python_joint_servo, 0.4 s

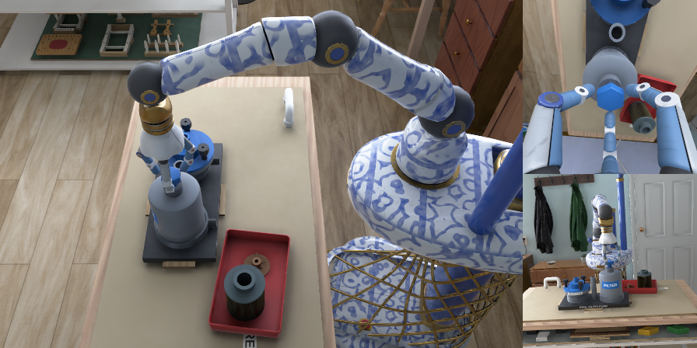R joints -19 47 6 59 -4 75 -147, 609 221 1045, 0 0 -100, -99 16 0, 51, tips 0 -33 147, 29 17 146, -29 17 147. Torso joints 582. Base. Camera 268 817 1874, 14 -60 -78, -97 -23 0
arm.servo_j([-0.328, 0.816, 0.106, 1.025, -0.075, 1.303, -2.562])
arm.gripper.move(0.051)
arm.move_thumb(0.000, -0.033, 0.147)
arm.move_index(0.029, 0.017, 0.146)
arm.move_middle(-0.029, 0.017, 0.147)
torso.move(0.582)
base.move(0.000, 0.000, 0.000)

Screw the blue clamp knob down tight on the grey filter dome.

arm.servo_j([-0.191, 0.841, 0.389, 1.030, -0.295, 1.323, -3.010])
arm.gripper.move(0.052)
arm.move_index(0.030, 0.017, 0.146)
arm.move_middle(-0.030, 0.017, 0.147)
